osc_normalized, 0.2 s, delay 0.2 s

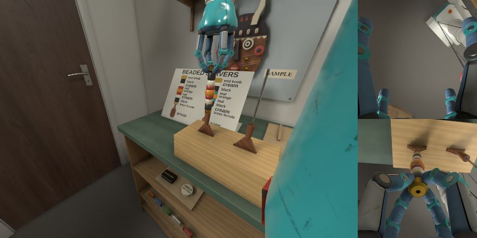R 294 -381 1088, -1 -1 -100, -78 63 0, 18, tips 0 -15 123, 16 0 123, 0 16 123, -15 0 123. L 454 160 1274, 0 0 -100, 0 -100 0, 126, tips 0 73 123, 73 0 123, 0 -73 123, -73 0 123. Base. Head -49 26. Camera 137 -69 1104, 59 -68 -44, -75 -66 0

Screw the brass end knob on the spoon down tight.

[0.007, -0.001, 0.000, -0.010, -0.008, -0.509, 0.96, 0.000, 0.000, 0.000, 0.000, 0.000, 0.000, 0.000, 0.000, 0.000, 0.000, 0.000, 0.000, 0.000, 0.000, 0.000, 0.000, 0.000, 0.000, -1.00, 0.000, 0.000, 0.000, 0.000, 0.000, 0.000, 0.000, 0.000, 0.000, 0.000, 0.000, 0.000, 0.000, 0.000, 0.000, 0.000, 0.000]
